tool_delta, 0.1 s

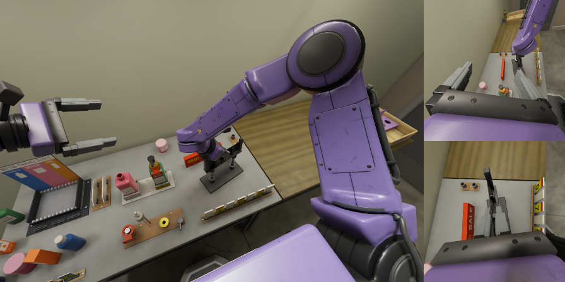R 48 522 382, 50 79 35, 59 -1 -81, 11. L -260 275 287, 66 44 62, 47 41 -78, 94. Base. Camera 1555, 0 76 64, 100 0 0

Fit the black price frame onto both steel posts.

R498500504500499500489 L500500500500500500500 B500500500
